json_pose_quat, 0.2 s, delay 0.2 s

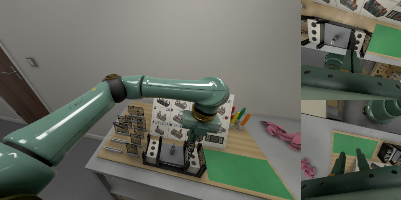R 434 -328 280, -1 0 -100, -58 81 0, 29. L 438 -22 200, 0 1 -100, 19 -98 -1, 2. Base. Camera 150 35 546, 76 33 -56, 39 -92 0
{"right": {"position": [0.434, -0.328, 0.280], "rotation": [0.005, 0.304, -0.953, 0.000], "gripper": 0.029}, "left": {"position": [0.438, -0.022, 0.200], "rotation": [0.004, -0.995, -0.095, -0.003], "gripper": 0.002}, "base": [0.000, 0.000, 0.000]}

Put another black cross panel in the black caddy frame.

{"right": {"position": [0.434, -0.327, 0.280]}, "left": {"position": [0.438, -0.022, 0.150], "rotation": [0.004, -0.995, -0.096, -0.002], "gripper": 0.000}}
